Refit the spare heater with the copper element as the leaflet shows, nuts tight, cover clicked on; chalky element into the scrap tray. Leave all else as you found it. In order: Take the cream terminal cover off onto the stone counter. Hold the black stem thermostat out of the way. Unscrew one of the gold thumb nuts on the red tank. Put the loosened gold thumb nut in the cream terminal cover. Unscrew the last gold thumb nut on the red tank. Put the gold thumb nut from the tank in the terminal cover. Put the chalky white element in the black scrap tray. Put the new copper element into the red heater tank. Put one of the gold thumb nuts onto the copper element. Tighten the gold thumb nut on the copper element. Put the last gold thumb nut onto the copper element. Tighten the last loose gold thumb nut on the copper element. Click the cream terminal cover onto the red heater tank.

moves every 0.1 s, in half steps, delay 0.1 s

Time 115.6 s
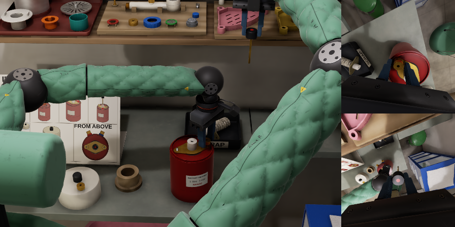C535 R554665587500600500598500482031e575622460 L524749573499600500442500419032e400682545

hold
hold
hold
L498496498500546500500
L498496498500592500500
L498496498500608500500
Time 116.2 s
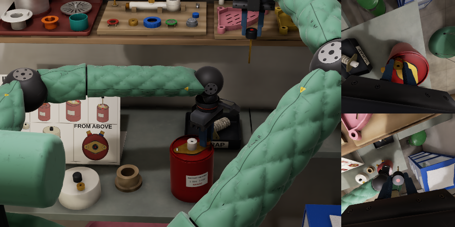C535 R554665586500600500598500482031e575622460 L523749573499600500435500424024e400682545

L497496496500608500500
L497496496500610500500
L497496496500610500500
L497496496498608500500
L497496496498610500500
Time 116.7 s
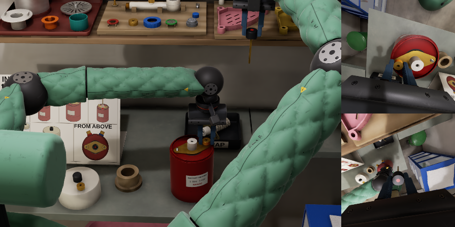C535 R554665587500600500598500482031e575622460 L524749573500600501401500515024e399685546

L495496495500610500500
L495496495500608500500
L495498497500610502500
L495498497500610502500
L493496497500612500500
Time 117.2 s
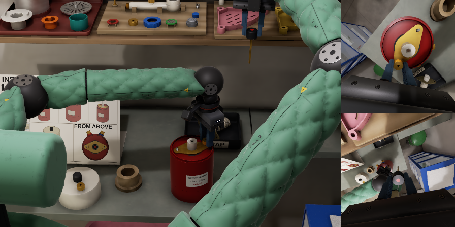C535 R554665587500600500598500482031e575622460 L524749573500600501460499592024e399687546

L493496497500610502500
L493498497500610502500
L494498499498610502500
L494496499500608502500
L494496499500608502500
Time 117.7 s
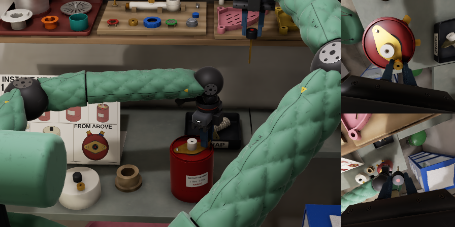C535 R554665586500600500598500482031e575622460 L524749573500600500559500581024e399689546

L494496499500610502500
L494496501500610502500
L494496501500610502500
L494496501500610502500
L496496501500610502500
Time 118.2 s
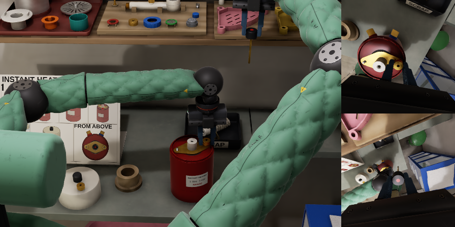C535 R554665586500600500598500482031e575622460 L524750573500600500600500493024e399691546

L496496501500612502500
L496496501500612502500
L496496501500608502510
L496496501500550500500
L498496500500466500500
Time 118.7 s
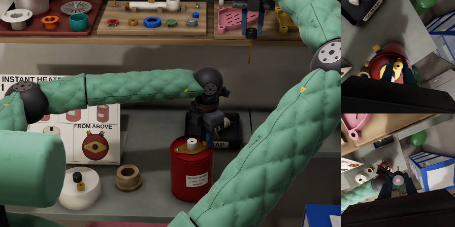C535 R554665587500600500598500482031e575622460 L523750573500600500546500411028e399692546

L498498498502408502500
L497498496502390502500
L497496496500392500500e516500496
L497496496500390498500
L498496498502390500500
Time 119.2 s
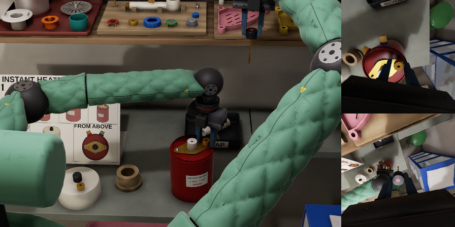C535 R554665586500600500598500482031e575622460 L523750573499600500592501461034e399691546

L498496498502392500500
L498496498500390498500
L497496496500392498500
L497496496500392500500
L498496498500390500500
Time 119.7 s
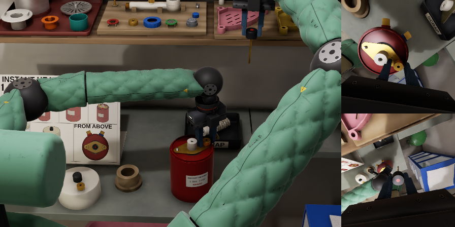C535 R554665587500600500598500482031e575622460 L523750573500600500582500558034e399690546

L498498498502390500500
L498496498502390500500
L497496496500390500500
L498496498500390500500
L498496498502392500500
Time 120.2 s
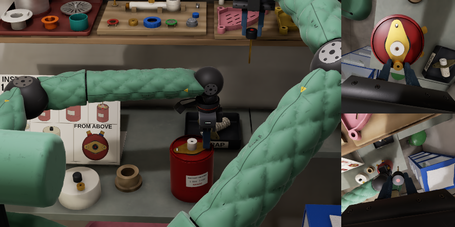C535 R554665586500600500598500482031e575622460 L523750573499600500493500600034e399688546

L498496498502392500500
L498496498500392498500
L498496498500390498500
L498496498502390500500
L498496498502390500500
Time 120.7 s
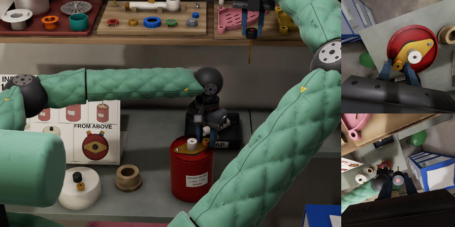C535 R554665586500600500598500482031e575622460 L524750573500600500412500547034e399686546

L498496498500390500500e519500495
L498498498500392500500
L498496498500392500500
L498496498500390500500
L496496499500404500466
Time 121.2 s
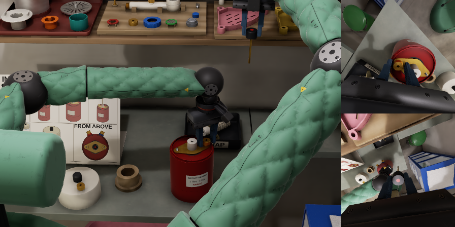C535 R554665586500600500598500482031e575622460 L524750573499600500414500449034e400683545

L498496498502444500500
hold
L498496498
hold
hold
hold
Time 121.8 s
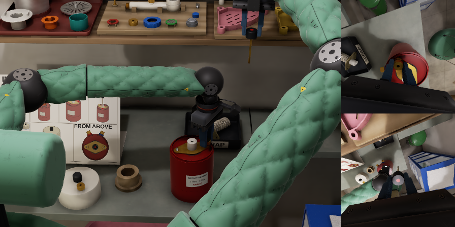C535 R554665586500600500598500482031e575622460 L524750573499600500445500416024e400682545

hold
hold
L500496498
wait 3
L500496498500546500500
L500496498500590500500
L500496498500608500500
L499496496498612500500
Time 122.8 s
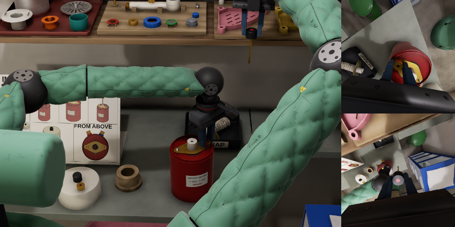C535 R554665587500600500598500482031e575622460 L524750573499600501422500438024e400683545

L499496496498612500500
L499496496498612500500
L499496496500610500500
L497496496500612500500
L497496496498608500500
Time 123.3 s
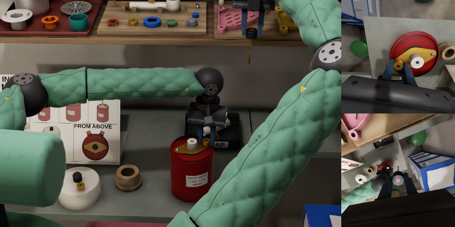C535 R554665587500600500598500482031e575622460 L524750573500600501406499535024e400686546

L497496496498610500500
L497496496500610500500
L497496496500608500500
L497496496500608500500
L497496496500610500500
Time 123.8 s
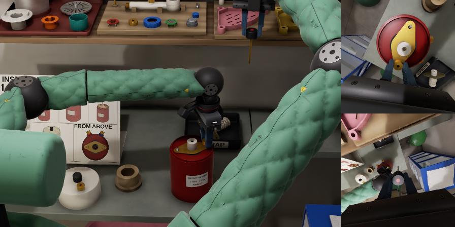C535 R554665587500600500598500482031e575622460 L524750573500600500481500598024e399688546

L495496497500612500500
L495496497500610500500
L496496499500610502500
L496496499500608502500
L496496499498608500500
